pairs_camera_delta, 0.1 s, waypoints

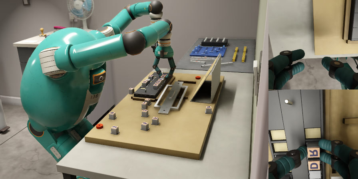R 146 -71 1474, 4 93 38, 93 10 -35, 16, tips 0 -17 145, 12 17 146, -12 17 146. L 126 -207 1650, 6 94 35, -44 34 -83, 27, tips 0 22 145, 12 -22 146, -12 -22 146. Base. Camera 539, -6 -93 -36

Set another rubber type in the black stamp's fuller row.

R: position x=+0 y=-1 z=-1 rotation rx=-0.3 ry=+0.6 rz=+0.4 grip=+7 thumb thumb_x=+0 thumb_y=-3 thumb_z=+0 index index_x=+0 index_y=+3 index_z=+0 middle middle_x=+0 middle_y=+3 middle_z=+0 | L: position x=+0 y=+0 z=+0 rotation rx=+0.3 ry=+0.4 rz=+0.0 grip=+1 thumb thumb_x=+0 thumb_y=+0 thumb_z=+0 index index_x=+0 index_y=+0 index_z=+0 middle middle_x=+0 middle_y=+0 middle_z=+0 | base forward=+0 left=-1 turn_left=+0.0
